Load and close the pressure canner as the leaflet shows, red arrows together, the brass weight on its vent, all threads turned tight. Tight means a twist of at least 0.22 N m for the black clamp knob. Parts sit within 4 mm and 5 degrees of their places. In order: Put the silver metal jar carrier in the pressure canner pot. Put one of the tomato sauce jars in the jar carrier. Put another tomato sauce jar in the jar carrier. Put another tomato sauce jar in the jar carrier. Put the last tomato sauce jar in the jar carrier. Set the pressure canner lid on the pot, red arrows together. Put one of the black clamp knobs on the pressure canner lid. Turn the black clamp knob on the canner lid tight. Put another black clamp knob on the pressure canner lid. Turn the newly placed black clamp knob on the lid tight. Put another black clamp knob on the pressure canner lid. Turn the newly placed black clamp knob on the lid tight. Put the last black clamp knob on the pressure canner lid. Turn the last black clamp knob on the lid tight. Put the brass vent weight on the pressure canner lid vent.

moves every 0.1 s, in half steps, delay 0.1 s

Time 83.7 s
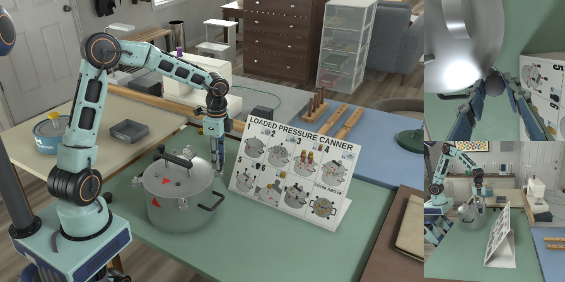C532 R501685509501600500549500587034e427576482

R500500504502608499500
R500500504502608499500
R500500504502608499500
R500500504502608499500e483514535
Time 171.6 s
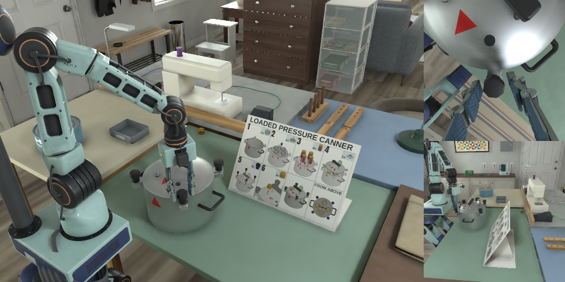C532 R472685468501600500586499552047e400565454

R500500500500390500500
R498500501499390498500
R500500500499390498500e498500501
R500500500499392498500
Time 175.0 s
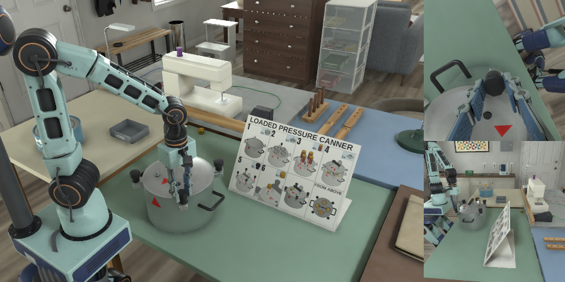C532 R472685468501600500419501442034e402565449

R500500504503610501500
R500500504503608501500
R500500504503610501500
R500500504501610502500
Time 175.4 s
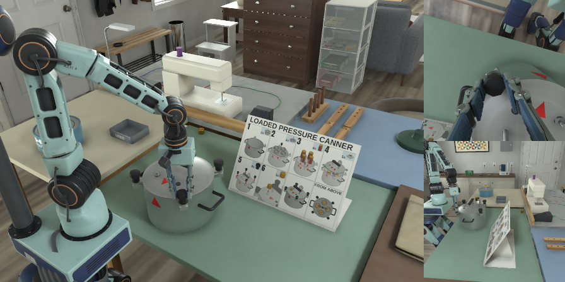C532 R472685468501600500402501517034e401565450

R500500504501610502500
R500500504503608501500
R500500504503608501500
R501500506503608501500e499500510
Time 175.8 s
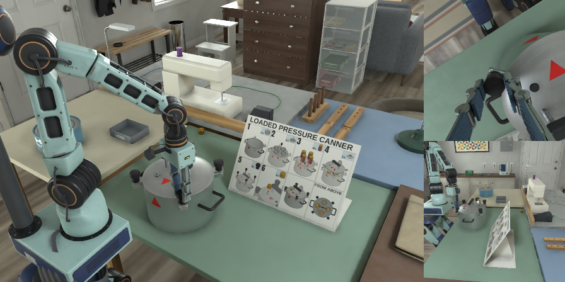C532 R472685468501600500444501583034e401565451

R501500506503610501500
R501500506503608501500
R500500504503610501500
R500500504503610501500
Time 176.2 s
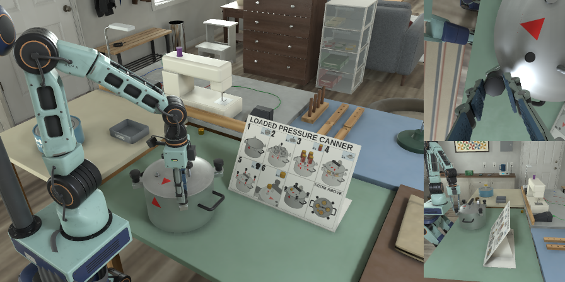C532 R472685468501600499520501598034e401565452

R500500504502610499500
R500500504503608498500e494502510
R502500503503610498500
R502500503503610498500
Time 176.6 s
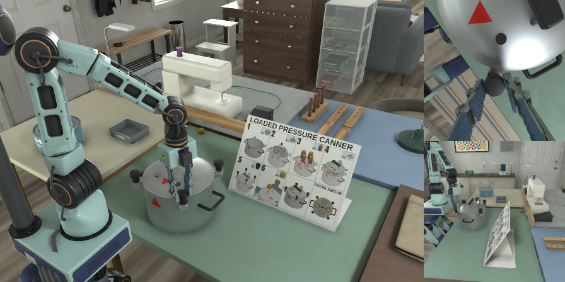C532 R472685468501600499578500562034e401565453

R502500503502608499500e493502516
R500500504502610499500
R500500504502610499500
R500500504502610499500
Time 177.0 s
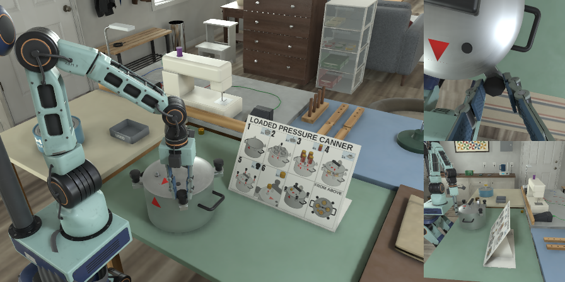C532 R472685468500600500597500478034e400565455

R500500504502610499500e492502521
R500500504502608499500
R500500504502608499500
R500500504500598500500e489508541
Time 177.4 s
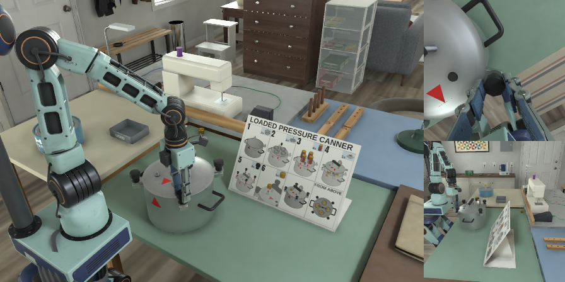C532 R472685468501600500552500415034e399566459

R500500504500586500500e484518576
R501500506502572499513e482532608
R501500506502544499500e488528586
R501500506500506500500e495518547
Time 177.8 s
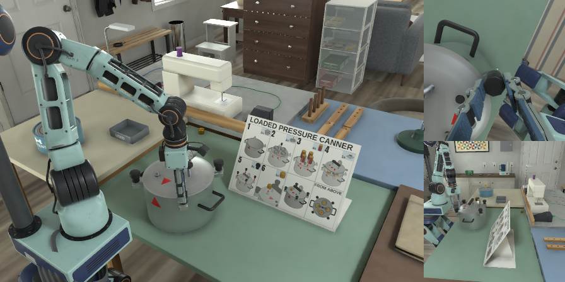C532 R472685468501600500497500400036e396569474

R501500502500454500500e498512524
R499500498500412500500e501496490
R499500498499394498500
R501500497499392498500
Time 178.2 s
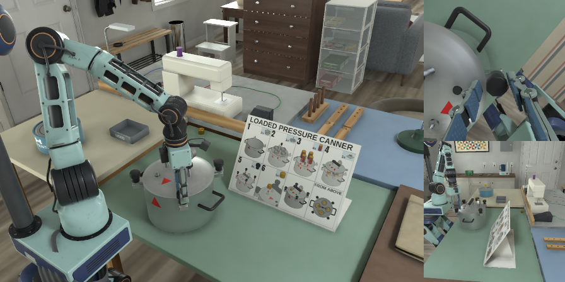C532 R472685468501600500538500408047e396571479

R502500499500392500500
R502500499500394500500
R500500500499394498500
R500502500499392498500
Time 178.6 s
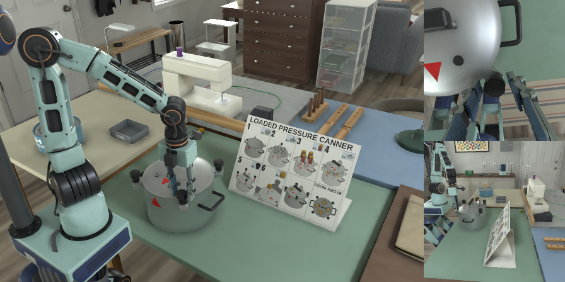C532 R473685468501600501594499465047e398567464

R500502500499394498500
R500500500500392500500
R498498501498394501500
R500500500499392498500
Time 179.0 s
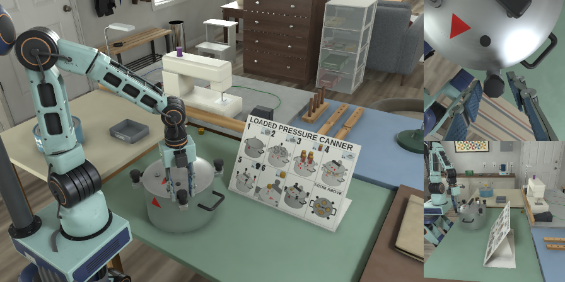C532 R472685469501600501590499543047e400565457

R500500500499392498500e500500496
R500500500500392500500
R502500499500392500500
R500500500500392500500
